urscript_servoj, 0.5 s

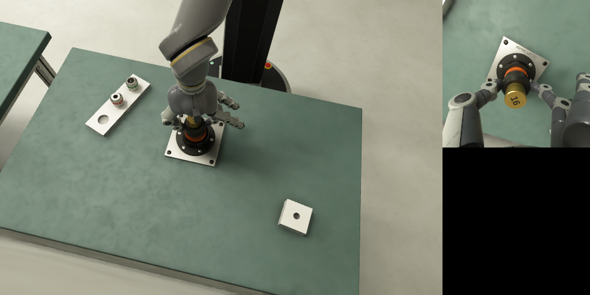R joints 7 45 -18 102 10 43 -151, 577 -196 100, 0 0 -100, -23 97 0, 51, tips 0 -39 175, 30 118 162, 0 36 178, -30 119 162. Torso joints 852. Camera 934 -148 765, -40 3 -92, -2 100 5
servoj([0.1188, 0.7769, -0.3119, 1.7747, 0.1681, 0.7499, -2.6345])
rq_move(169)
set_thumb([0.000, -0.039, 0.175])
set_index([0.030, 0.118, 0.162])
set_middle([0.000, 0.036, 0.178])
set_ring([-0.030, 0.119, 0.162])
set_torso([0.852])

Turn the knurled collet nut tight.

servoj([-0.0707, 0.8458, -0.5672, 1.7681, 0.4327, 0.8445, -1.8431])
rq_move(194)
set_thumb([0.000, -0.025, 0.172])
set_index([0.030, 0.103, 0.172])
set_middle([0.000, 0.015, 0.173])
set_ring([-0.030, 0.105, 0.173])
